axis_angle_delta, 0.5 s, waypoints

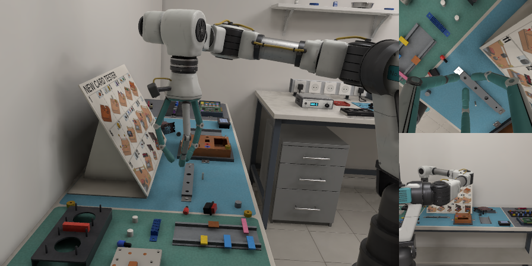R 548 -108 101, 0 0 -100, 6 -100 0, 26, tips 0 -19 199, 17 9 200, -16 10 199. Base. Camera 657 599 398, -20 -93 -31, -98 19 6

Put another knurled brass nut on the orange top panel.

position: 0.0 0.1 0.0; gripper: 2.6; thumb: 0.0 0.0 0.0; index: 0.0 0.0 0.0; middle: 0.1 0.0 0.0
base: 1.0 5.1 0.0
